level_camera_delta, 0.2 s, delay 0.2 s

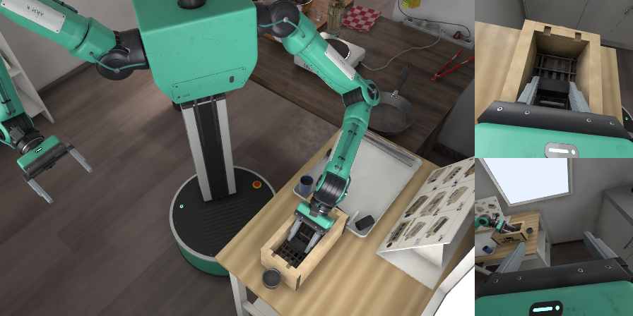R -482 815 589, 69 40 -60, -66 1 -75, 110. L 124 1162 574, -46 72 -52, -74 1 67, 55. Base. Camera 1242, -5 78 62, 100 6 0

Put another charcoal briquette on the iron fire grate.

R500500500 L501500500500500500515
